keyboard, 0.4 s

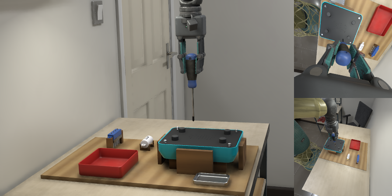R 123 201 1394, 0 100 0, -95 0 32, 31. Base. Camera 1339, -1 20 98, 100 4 0

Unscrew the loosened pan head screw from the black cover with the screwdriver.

> a40 r2 s43 x9
